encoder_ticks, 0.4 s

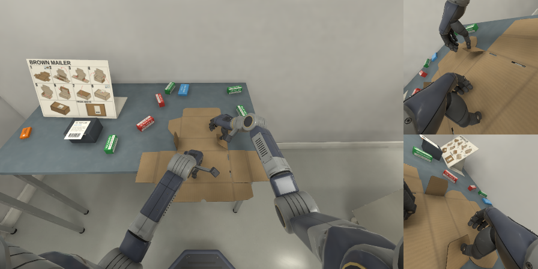R joints 11 38 -26 58 47 -51 -43, 646 -72 62, 17 16 -97, 71 66 23, 46, tips 16 16 125, 21 77 126, 4 78 126, -12 78 122, -28 80 109. L joints -17 10 -11 90 -8 -63 16, 479 21 17, 1 0 -100, -97 24 -1, 58, tips 15 -11 124, 21 -84 125, 4 -83 125, -12 -84 122, -28 -86 110. Torso joints 633. Base. Head 0 50. Camera 110 0 690, 64 0 -77, 0 -100 0
2175,2480,1750,2704,2587,1464,1558,46,16,16,125,21,77,126,4,78,126,-12,78,122,-28,80,109,1850,2163,1922,3068,1957,1327,2231,58,15,-11,124,21,-84,125,4,-83,125,-12,-84,122,-28,-86,110,633,0,0,2048,2049,2616

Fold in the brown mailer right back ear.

2119,2516,1747,2583,2592,1520,1549,45,15,17,125,21,77,126,4,78,126,-12,78,122,-28,80,109,1850,2163,1921,3062,1957,1329,2231,58,15,-11,125,22,-84,125,4,-84,126,-12,-84,122,-28,-86,110,633,0,0,2048,2048,2616
